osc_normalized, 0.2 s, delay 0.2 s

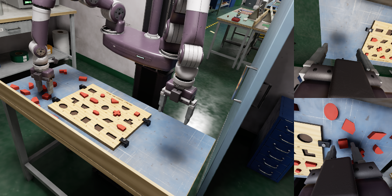R 437 -291 52, -1 1 -100, 35 -94 -1, 48. L 372 380 235, 1 0 -100, 0 -100 0, 94. Base. Camera 953 564 682, -74 -38 -55, -54 83 15

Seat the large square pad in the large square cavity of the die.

[-0.003, 0.000, 0.001, 0.000, 0.000, 0.000, -0.02, 0.000, 0.000, 0.000, 0.000, 0.000, 0.000, -1.00, 0.000, 0.000, 0.000]
